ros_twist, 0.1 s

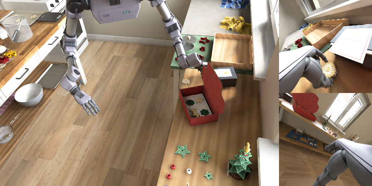R 373 -262 44, 19 18 -96, 72 64 26, 96, tips 15 -12 123, 26 105 124, 5 106 125, -16 106 122, -40 102 103. L 238 526 18, 15 14 -98, 74 -68 2, 33, tips 15 -13 124, 23 -77 126, 5 -44 73, -11 -40 64, -27 -38 58. Base. Camera 1420 -11 1138, -71 4 -70, 16 98 -10

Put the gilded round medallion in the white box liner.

right_twist: {linear: {x: 0.000, y: 0.000, z: 0.000}, angular: {x: 0.00, y: 0.00, z: 0.00}}
right_gripper: {position: 0.096}
right_thumb: {thumb_x: 0.000, thumb_y: 0.000, thumb_z: 0.000}
right_index: {index_x: 0.000, index_y: 0.000, index_z: 0.000}
right_middle: {middle_x: 0.000, middle_y: 0.000, middle_z: 0.000}
right_ring: {ring_x: 0.000, ring_y: 0.000, ring_z: 0.000}
right_little: {little_x: 0.000, little_y: 0.000, little_z: 0.000}
left_twist: {linear: {x: 0.000, y: 0.001, z: 0.020}, angular: {x: 0.00, y: 0.00, z: 0.00}}
left_gripper: {position: 0.030}
left_thumb: {thumb_x: 0.000, thumb_y: 0.000, thumb_z: 0.000}
left_index: {index_x: 0.000, index_y: 0.000, index_z: 0.000}
left_middle: {middle_x: 0.000, middle_y: 0.000, middle_z: 0.000}
left_ring: {ring_x: 0.000, ring_y: 0.000, ring_z: 0.000}
left_little: {little_x: 0.000, little_y: 0.000, little_z: 0.000}
cmd_vel: {linear: {x: 0.000, y: 0.000}, angular: {z: 0.00}}
